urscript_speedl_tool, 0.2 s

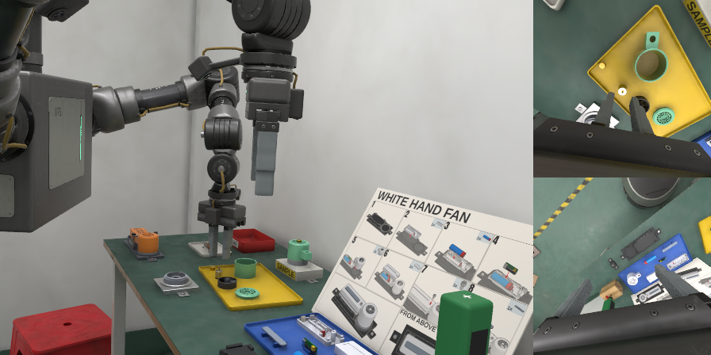R -2 83 621, 0 100 0, -7 0 100, 110. L -93 344 1168, 0 100 1, 85 0 -53, 28. Camera 414, 1 13 99, 100 -6 0

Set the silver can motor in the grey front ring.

speedl(in_tool([0.000, 0.000, 0.000, 0.00, 0.00, 0.00]), a=5) # right
rq_move(0) # right
speedl(in_tool([0.000, 0.001, 0.056, 0.00, 0.00, 0.13]), a=5) # left
rq_move(191) # left
